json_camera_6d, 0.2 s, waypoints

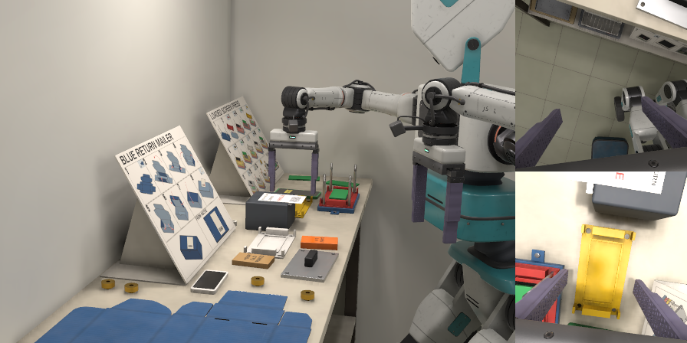R 100 48 2049, -1 98 22, -97 -6 22, 106. L 344 107 1413, -1 97 22, -22 -22 95, 128. Base. Camera 561, 1 -97 -22
{"right": {"position": [0.100, 0.048, 2.049], "rotation": [-0.229, 0.213, -0.950, -0.973, -0.061, 0.220], "gripper": 0.106}, "left": {"position": [0.344, 0.107, 1.413], "rotation": [-0.976, 0.034, -0.214, -0.216, -0.221, 0.951], "gripper": 0.128}, "base": [0.000, 0.000, 0.000]}

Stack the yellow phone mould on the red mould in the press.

{"right": {"position": [0.100, 0.049, 2.050], "rotation": [-0.228, 0.212, -0.950, -0.973, -0.064, 0.220], "gripper": 0.106}, "left": {"position": [0.344, 0.107, 1.413], "rotation": [-0.976, 0.034, -0.214, -0.216, -0.221, 0.951], "gripper": 0.128}, "base": [0.000, 0.000, 0.000]}
